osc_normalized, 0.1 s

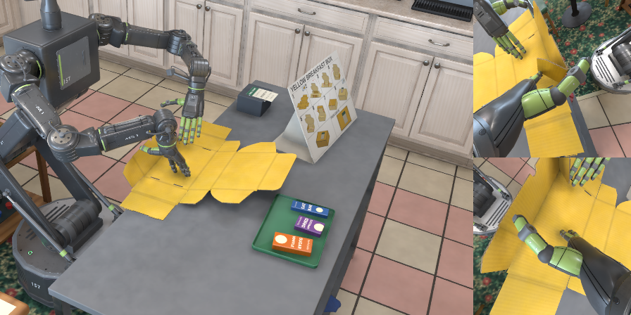R 532 -141 859, -4 -49 -87, 10 86 -49, 94, tips 116 43 47, 27 144 97, 4 161 91, -18 148 94, -38 123 85. L 452 196 870, -10 33 -94, -23 91 35, 93, tips 116 -43 47, 25 -148 92, 4 -154 101, -18 -145 97, -38 -123 85. Base. Camera 1255 -1318 1946, -30 76 -58, 90 42 8

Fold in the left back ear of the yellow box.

[0.000, 0.000, 0.000, 0.000, 0.000, 0.000, -0.66, 0.000, 0.000, 0.000, 0.000, 0.000, 0.000, 0.000, 0.000, 0.000, 0.000, -0.009, 0.009, 0.000, 0.000, 0.000, -0.062, 0.054, -0.004, -0.017, -0.008, 0.111, -0.91, 0.000, 0.000, 0.000, 0.007, 0.012, 0.020, 0.000, 0.000, 0.000, 0.000, 0.000, 0.000, 0.000, 0.000, 0.000, 0.000, 0.000, 0.000]
